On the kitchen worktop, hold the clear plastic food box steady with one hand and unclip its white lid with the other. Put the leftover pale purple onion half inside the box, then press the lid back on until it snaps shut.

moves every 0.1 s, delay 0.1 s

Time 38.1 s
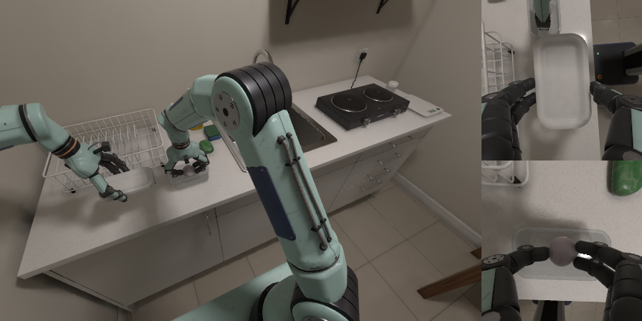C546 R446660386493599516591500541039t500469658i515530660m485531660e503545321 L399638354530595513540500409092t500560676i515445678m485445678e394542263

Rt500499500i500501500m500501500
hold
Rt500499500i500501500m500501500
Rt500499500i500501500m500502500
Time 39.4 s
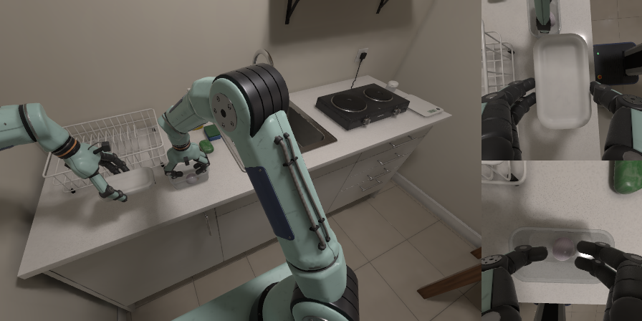C546 R446661386493599516592500540046t500465658i515534660m485534661e502545321 L399638354530595513540500409092t500560676i515445678m485445678e394542263

R500474500
R500472500
R500476500
R500483500
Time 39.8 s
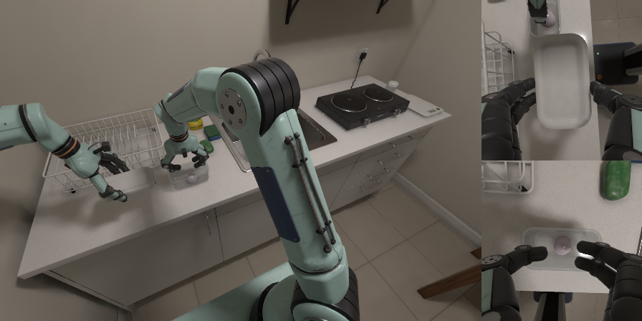C546 R446649386493599516592500540046t500465658i515534660m485534661e506542318 L399638354530595513540500409092t500560676i515445678m485445678e394542263

R500492500500500500500
R500497500
hold
hold
R511499501501500500500
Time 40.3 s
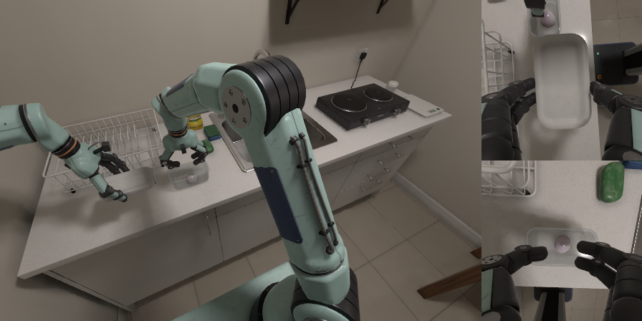C546 R446647386493599516592500540046t500465658i515534660m485534661e507541317 L399638354530595513540500409092t500560676i515445678m485445678e394542263

R523497503502500501500 L501500501
R535495504503501502500 L509500505501500500500
R544495505503502501500 L518500511502500499500
R549495506503502501500 L527502518503500499500
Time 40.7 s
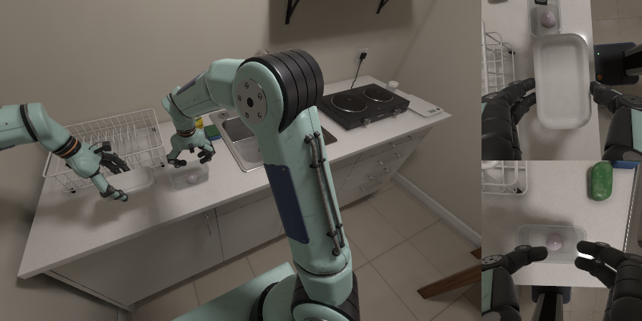C546 R454646387492598519592500539046t500465658i515534660m485534661e514538316 L401638355530594514540500409092t500560676i515445678m485445678e395542263

R549494506504501501500 L534503523504500499500
R550494506504501501500 L539502525505500499500
R550493506503502501500 L540502525506499498500
R549494506503502501500 L539503525506499498500
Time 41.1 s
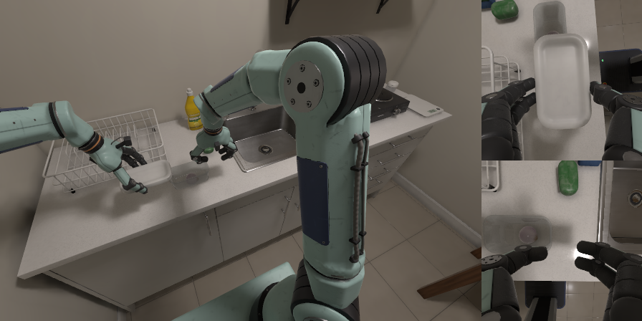C546 R478643391490596525593500537046t500465658i515534660m485534661e533532311 L416639366532593519540505409092t500560676i515445678m485445678e399543270

R549494506504501501500 L539503526505500498500
R547495505504501501500 L538503525505500498500
R543495505503501501500 L535505522505500498500
R532496503502501500500 L528511517
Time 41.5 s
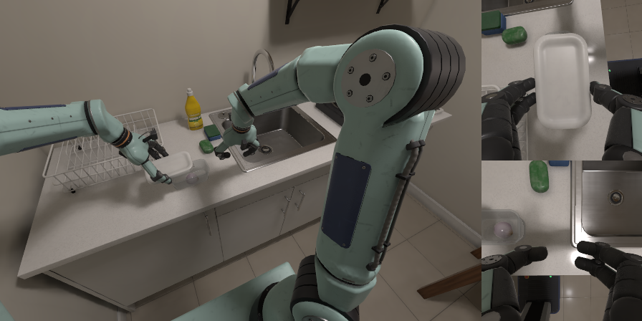C546 R498641393488595530593500536046t500465658i515534660m485534661e548530307 L433641377534590525541510409092t500560676i515445678m485445678e403545277

R521497503502501500500 L522517512
R510499501 L513518507501499500500
L505516503
R500499500 L501512500
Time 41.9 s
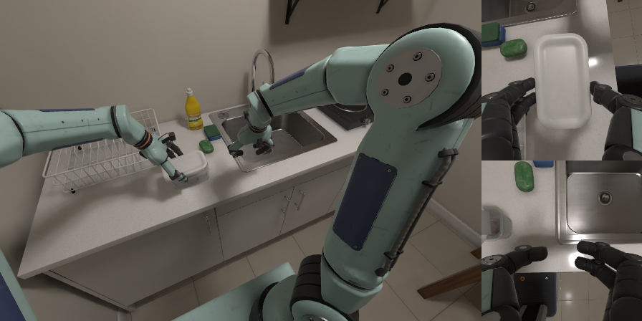C546 R507640394488594532594500535046t500465658i515534660m485534661e553530305 L441648381534590527541512410092t500560676i515445678m485445678e406548283

L500510499
L501506500
L502503501
L505501502
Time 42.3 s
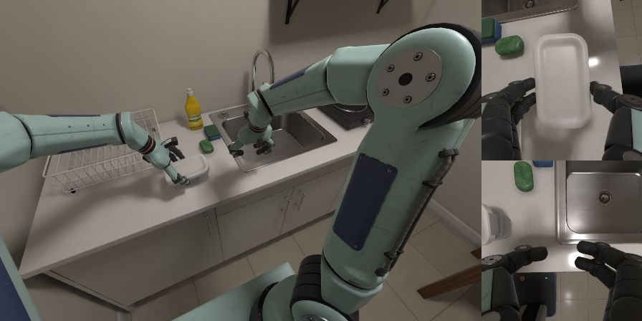C546 R507640394488594532594500535046t500465658i515534660m485534661e553530305 L441651381534590527541512410092t500560676i515445678m485445678e405549284

L508500504
L508501503499500503500
L505502502498500506500
L503503501497500507500
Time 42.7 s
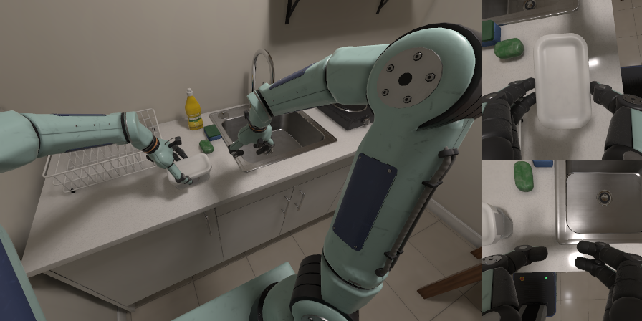C546 R507640394488594532594500535046t500465658i515534660m485534661e553530305 L444652383532591527541512410092t500560676i515445678m485445678e410549286

L501503501497500506500
L499502504498500504500
L498501505
L497500506
